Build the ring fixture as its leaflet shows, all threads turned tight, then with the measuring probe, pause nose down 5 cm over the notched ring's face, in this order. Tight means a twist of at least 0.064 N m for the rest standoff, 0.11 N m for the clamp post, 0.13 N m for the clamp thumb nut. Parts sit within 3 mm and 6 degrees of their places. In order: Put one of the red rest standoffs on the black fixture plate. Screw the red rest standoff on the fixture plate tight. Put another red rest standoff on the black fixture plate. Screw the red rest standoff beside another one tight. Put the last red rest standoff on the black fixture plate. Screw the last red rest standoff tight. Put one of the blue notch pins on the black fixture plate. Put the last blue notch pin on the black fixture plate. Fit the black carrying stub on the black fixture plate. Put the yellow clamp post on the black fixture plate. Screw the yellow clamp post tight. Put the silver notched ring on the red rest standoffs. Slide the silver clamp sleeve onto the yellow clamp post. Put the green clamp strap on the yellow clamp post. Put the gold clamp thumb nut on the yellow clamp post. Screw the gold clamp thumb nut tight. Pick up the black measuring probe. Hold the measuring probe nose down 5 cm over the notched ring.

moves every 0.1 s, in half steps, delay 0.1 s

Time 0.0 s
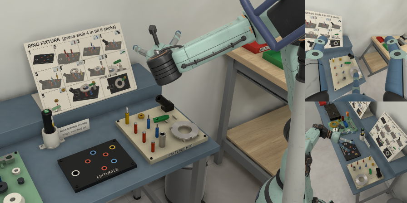C535 R509640523500532595598518494142t500418647i571541647m429541647e590591474

hold
B500501499
B501504498
B503508496
B504513493
B505517491
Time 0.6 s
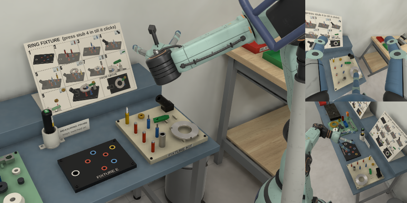C535 R507640523500532595598518494142t500418647i571541647m429541647e587591472

B507521489
B508524487
B509527485
B509529484
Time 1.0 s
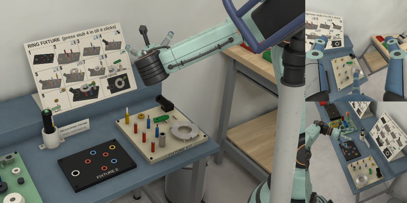C535 R500640522504532595598518490142t500418647i571541647m429541647e578591468

B510532483
B511535482
B512536481
B512537480
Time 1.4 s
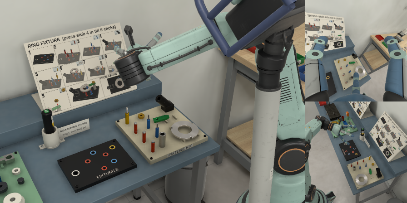C535 R490640520509532594597518485142t500418647i571541647m429541647e564591462

B512537479
B512537479
B512537480
B512536481
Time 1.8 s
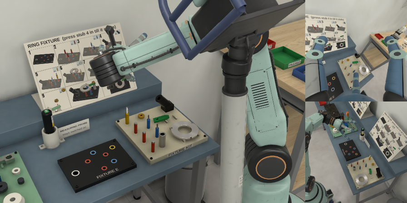C535 R478640519515532594596518479142t500418647i571541647m429541647e549591457

B512535481
B511533482
B510531483
B509529484
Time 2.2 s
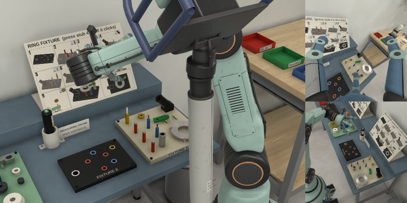C535 R467640520520532593595518473142t500418647i571541647m429541647e535591453

B508526486
B507522488
B506518490
B505515492
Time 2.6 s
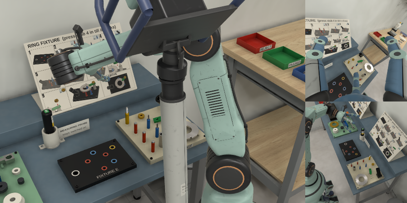C535 R459640520524532592594518469142t500418647i571541647m429541647e525591451

B503511494
B502507496
hold
hold
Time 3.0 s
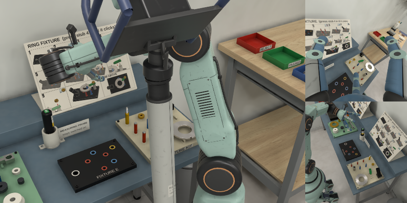C535 R456640520526532591593518468142t500418647i571541647m429541647e521591450

hold
hold
hold
R504508503498502500500t500505500i495497500m505497500
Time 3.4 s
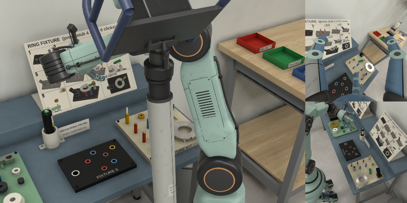C535 R457640520525532591593518468142t500418647i571541647m429541647e522591450

R509516505494502499500t500512500i490494500m510494500
R517532511488504498500i490494500m510494500
R526548516482506497500t500509499i491495499m509495499
R538564518476510499500t500506500i491495500m509495500
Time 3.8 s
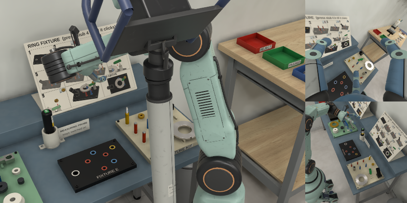C535 R459646522528538588592515464124t500430647i560535647m440535647e522591451

R546576519470514500500t500506500i490495500m510495500
R552584516465516503500t500506500i490494500m510494500
R557588512465516505500t500507500i490494500m510494500
R558588504465518507500t500508500i490494500m510494500
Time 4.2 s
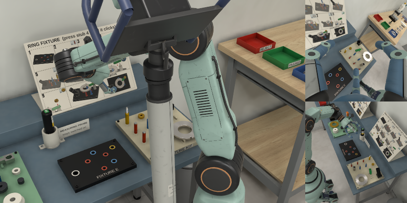C535 R470664525536556574588506453101t500438647i549528647m451528647e522591454

R559588500462522511500t500508500i490494500m510494500
R557586494463524515500t500508500i490494500m510494500
R558586490465526517500t500508500i490494500m510494500
R557584486465530521500t500509500i489494500m511494500
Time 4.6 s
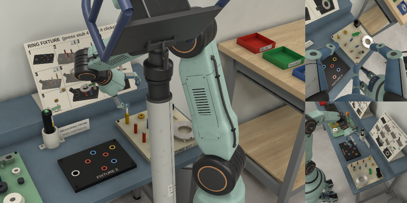C535 R483684524541577549578498438076t500447647i537521647m463521647e524592457

R551580483466532525500t500511500i489494500m511494500
R545572484472534528500t500512500i489494500m511494500
R540564486476536529500t500512500i489494500m511494500
R536558489479540531500t500512500i495497500m505497500
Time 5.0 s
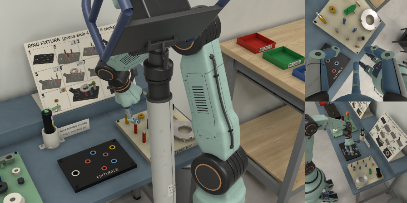C535 R494702520533592520561495421048t500461647i525514647m475514647e526592461

R531554492483542532500t500512500i495497500m505497500
R531552498489542531500t500512500
R528550504494540529500t500506498i489493496m511493496
R523544509497536524500t500504500i499499500m501499500
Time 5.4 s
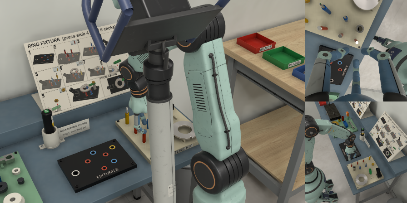C535 R500713518516599503538497408031t500474647i519511647m481511647e528593464

R519536511499530518500t500508497i491495495m509495495
R513524508500520512500t500515494i485492491m515492491
R508514503501512506500t500500501i504502501m496502501
hold
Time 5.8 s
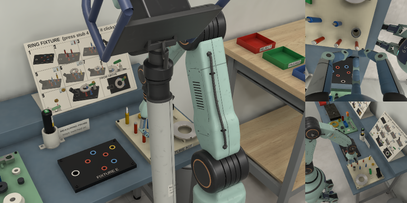C535 R504721520501600500515500401003t500487642i507504641m493504641e530594468

R500502500
R500500502500500500500i505503502
hold
hold
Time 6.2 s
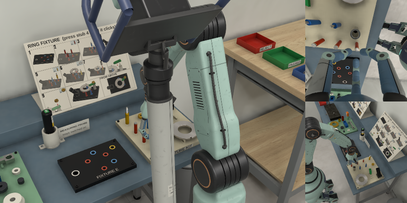C535 R504722520501600500514500401025t500479647i518510646m482510646e530594468

hold
R502510498
R503522496500500502500
R502536498
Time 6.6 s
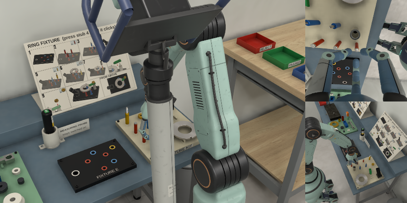C535 R504724520500600500514500401025t500479647i518510646m482510646e529594470

R502544498
R500538498
R500524500
R500512500
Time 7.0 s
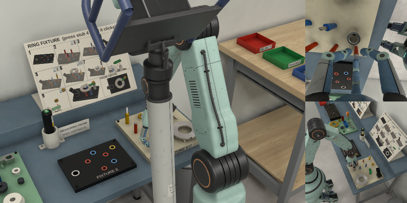C535 R505732519500600500514500401025t500479647i518510646m482510646e526597475

R500502500
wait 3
Rt500505500i496498500m504498500
hold
Rt500506500i496498500
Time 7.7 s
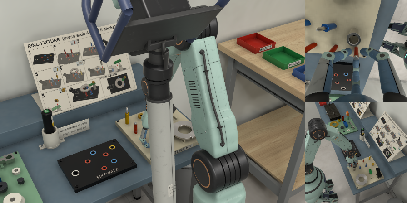C535 R505732519500600500514500401022t500481647i517509646m483509646e526598475

Rt500505500i496498500m504498500
Rt500505500i496498500m504498500
Rt500505500i496498500m504498500
Rt500506500i496498500m504498500
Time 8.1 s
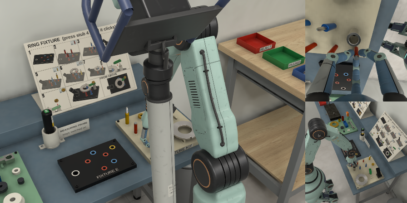C535 R505732519500600500514500401011t500488647i512507647m487507647e526598475

Rt500504498i496497498m504498498
Rt500509494i488493492m512493492
Rt500514491i481489487m519489487
R500496500t500515491i481489487m519489487
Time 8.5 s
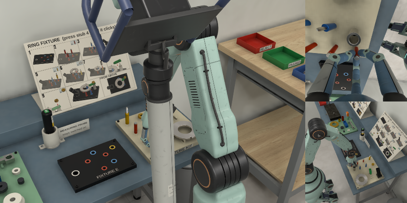C535 R505732519500600500514500401008t500490646i511506646m489506646e526598475

R500484500
R488472498500496500500
R469462493500488500500
R441462485500480500500
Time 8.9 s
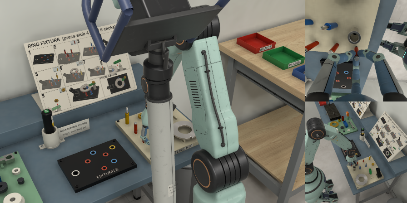C535 R503728519500600500516500401007t500490646i511506646m489506646e527595471

R416472480500472500500
R398484477500468500500
R390492476500468500500
R390496476498468502500
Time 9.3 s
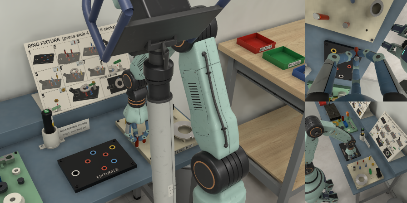C535 R484722515500600501537500407007t500490646i511506646m489506646e521597469

R393498474498468502500
R395502475500468502500
R392506476500466502500
R400514477500470502500
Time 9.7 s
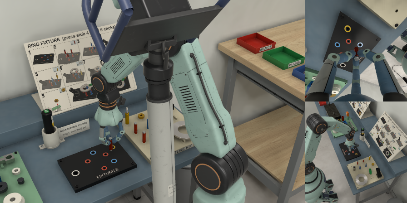C535 R460722509500600500558500419007t500490646i510506646m489506646e509602471

R418528482500476502500
R447532488500484502500
R477530495500492502500
R496522499
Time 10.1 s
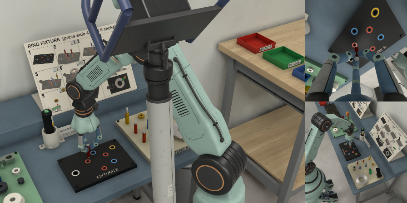C535 R444727506500600500571500429007t500490646i510506646m489506646e500608473

hold
hold
hold
hold
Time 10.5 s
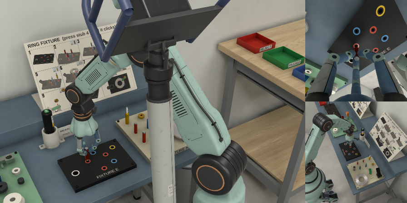C535 R444729506500600500571500429007t500490646i510506646m489506646e500608473

hold
R500504502498500498500
R499506504499500496500i481489487m519491488
R499506504
R500506502
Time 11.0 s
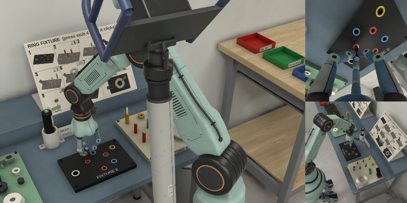C535 R444730507502600499571498429007t500490646i510506646m489506646e499609474

R500508500
R500510500
R500510500
R500508500
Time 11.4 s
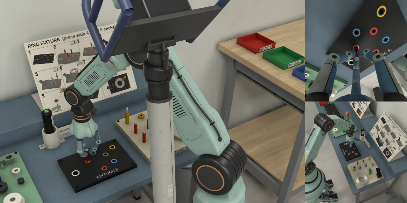C535 R444732507502600499571498429007t500490646i510506646m489506646e498610474

R500504500
hold
hold
R502504500498528500500
R502504500498558500500
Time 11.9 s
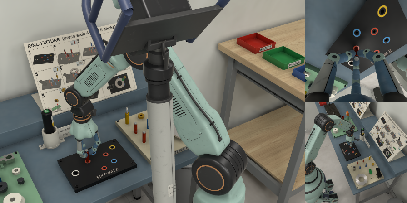C535 R444733507501600499565498424007t500490646i510506646m489506646e498610475

R502504500500582500500
R502504500500600498500
R502502500498608500500
R502504500498608500500
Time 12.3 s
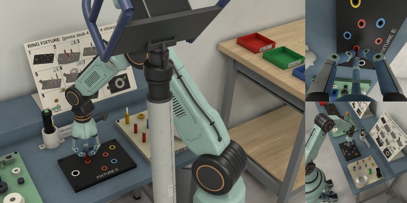C535 R445733507500600498501498400007t500490646i510506646m489506646e498610475

R502504500498610500500
R502502498500610500500
R502502498500608500500
R502504498498608500500
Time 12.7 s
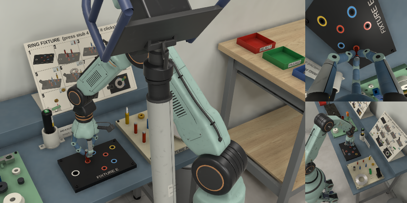C535 R445733507498600499428498431007t500490646i511506646m489506646e499610474

R502502498498608500500
R500502498498608498500
R500504498498608500500
R500502498500608500500
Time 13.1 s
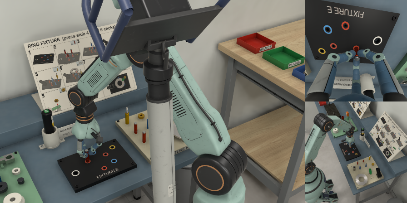C535 R445733506497600499400497506007t500490646i511506646m489507646e499609474

R500502498500606500500
R500502500500606500500
R500502500498608500500
R498502500498608500500
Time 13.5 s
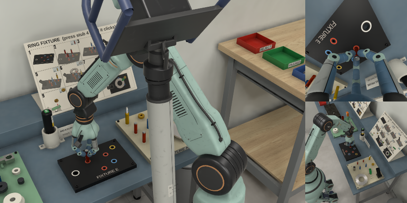C535 R445733506498600501435498576007t500490646i511506646m490507646e499609473

R498502500500608500500
R500502500500608500500t500513493i480490487
R500502500500606500500
R500502500498608500500
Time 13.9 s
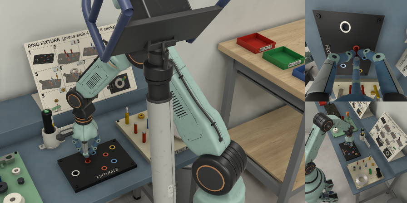C535 R445733506499600502511498599007t500490646i511506646m490506645e498609473

R500502502498606500500
R500502502500606500500
R500502500500608500500
R500502502500606500500
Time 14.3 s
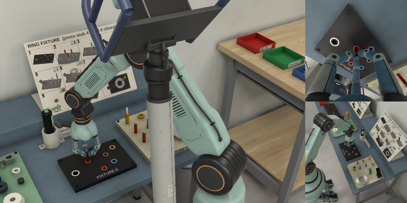C535 R444733506501600502580498560007t500490646i511506646m490506645e498610473

R500502502500608498500
R500502502500604500500
R500502502500590500500
R502502500498570500500
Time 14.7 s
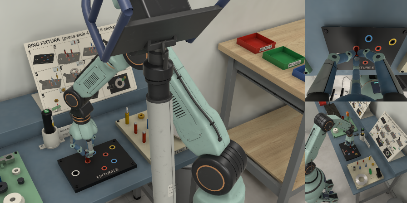C535 R444733506502600501599498489007t500490646i511506646m489506645e497610474

R502502500498540500500
hold
hold
R500502500500494500500t500510495i484493491m514493492
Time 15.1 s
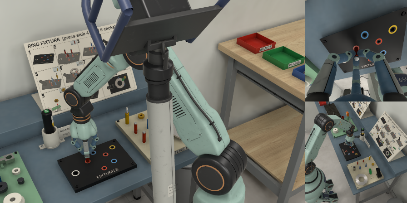C535 R444733507502600500596498471007t500490646i511506646m489506645e497611474

R500502500500484500500t500504498i494498497m505497497
R500502498500464500500t500499500i501500500m499500500
R500502498502440500500t500497500i503501500m498502500
R500502498502414500500t500495500i505502500m496503500
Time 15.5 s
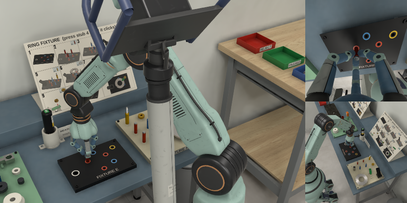C535 R444733506502600501600498497011t500488646i512507646m487506646e497610474

R500500498500394500500t500493500i506502500m495504500
R500498498500386500500t500494500i504502501m497502501
R502496498502384500500i502501501
R502496498502384500500t500499500
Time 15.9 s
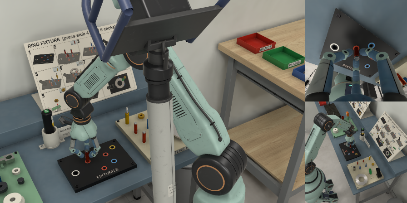C535 R445733506501600503570498572023t500481646i517509647m483510646e498609473

R502498498500386500500
R502500498500386500500
R502498498502386498500
R502498500502384498500
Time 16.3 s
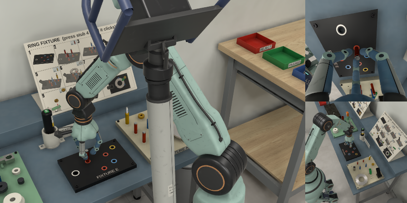C535 R445732506499600503490497599023t500481646i517509647m484510647e499608473

R500500500500384500500
R500500502500384500500
R502500502502386498500
R502500502502386498500
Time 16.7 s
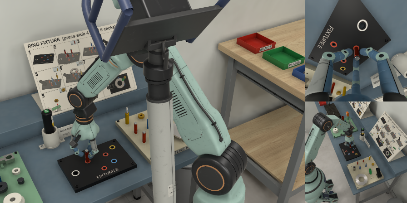C535 R445732506497600502417497556023t500481646i517509647m484510647e500608473

R500500502500386498500
R500500502500386498500
R500500502502386498500
R500500500502386498500
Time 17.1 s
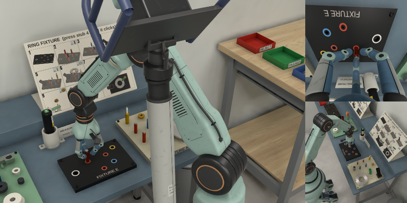C535 R445732506498600501404498473023t500481646i517509647m484510647e499609474

R500500500502386498500
R498500502500386498500
R498500502500388498500
R498500500502404498500
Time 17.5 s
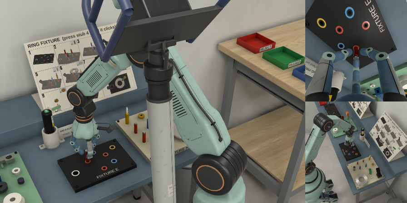C535 R445732507499600499458499409023t500481646i517509647m484510647e499609474

R500500500502428498500
R500500500500460498500
hold
hold
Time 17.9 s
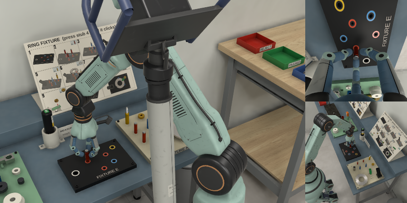C535 R445732506500600500491500400023t500481646i517509647m484510647e498610474

R500502500500506500500t500504500i495498500m504497500
R500500500500510500500
R500500500500510500500t500504500i495497500m505497500
R500500500500510500500t500504500i495497500m505498500
